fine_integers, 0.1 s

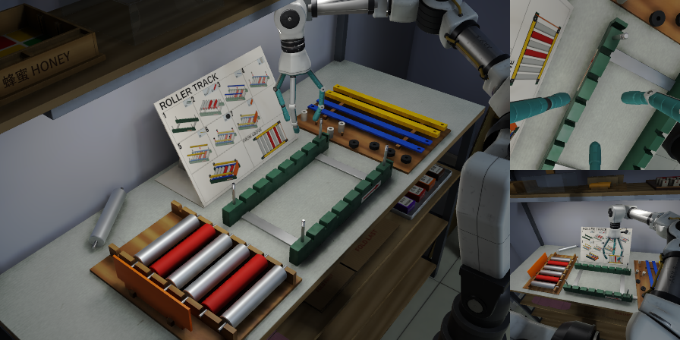R 610 -102 983, -15 0 -99, -99 1 15, 73, tips 0 -42 200, 38 22 200, -38 22 200. Base. Camera -183 932 1815, 54 -58 -61, -74 -67 -1
61013,-10195,98340,21341,-21553,-1560,7316,0,-4151,19982,3768,2170,19979,-3802,2204,19979,0,0,0

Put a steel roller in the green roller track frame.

62285,-10483,97207,21467,-21481,-1490,6128,0,-3651,19982,3268,1870,19979,-3401,1904,19979,-1,2,1
